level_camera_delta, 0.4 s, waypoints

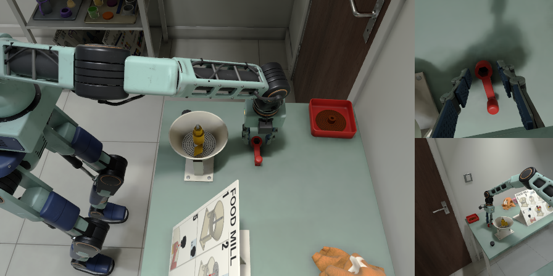R 127 847 597, 0 98 18, 100 0 -1, 49. Camera 888, -2 82 58, 100 2 0

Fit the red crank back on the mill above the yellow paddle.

R500512500500500500500
